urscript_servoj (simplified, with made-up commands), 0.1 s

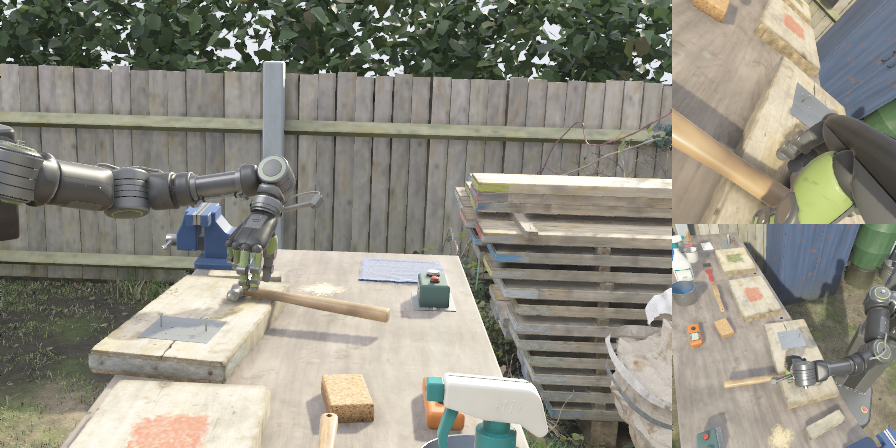R joints 72 -13 -114 69 -105 107 -84, 431 -399 75, -1 -2 -100, -91 -42 2, 51, tips 16 14 113, 26 82 114, 7 81 114, -12 46 63, -26 43 57. Torso joints 789. Camera -515 -1638 537, 66 72 -22, 74 -67 3
servoj([1.2518, -0.2338, -1.9881, 1.2003, -1.8294, 1.8760, -1.4648])
rq_move(100)
set_thumb([0.016, 0.014, 0.113])
set_index([0.026, 0.082, 0.114])
set_middle([0.007, 0.081, 0.114])
set_ring([-0.012, 0.046, 0.063])
set_little([-0.026, 0.043, 0.057])
set_torso([0.789])

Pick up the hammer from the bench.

servoj([1.3360, -0.2180, -1.9491, 1.1977, -1.8580, 1.9057, -1.3378])
rq_move(106)
set_thumb([0.016, 0.017, 0.114])
set_middle([0.007, 0.082, 0.114])
set_little([-0.026, 0.044, 0.057])
